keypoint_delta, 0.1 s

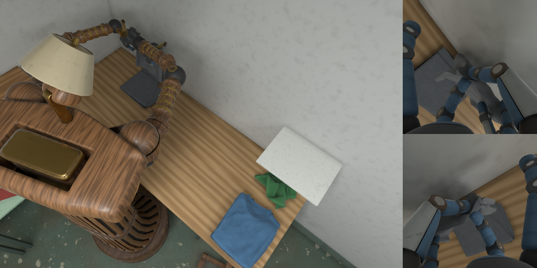R -202 1395 1366, 34 85 41, -37 52 -77, 3, tips 0 -12 174, 115 0 177, 1 10 172, -116 0 177. L -360 1393 1498, 34 85 41, 37 -52 77, 1, tips 0 9 175, 115 0 177, -2 -11 173, -116 0 177. Base. Camera 2520, 5 87 49, 100 -6 0

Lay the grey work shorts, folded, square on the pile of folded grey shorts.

R493508501503500499506496506t500520485i501500500m499473479r500500500 L494509505502499498505495505t500478484i501500499m503528479r500500500 B500500500
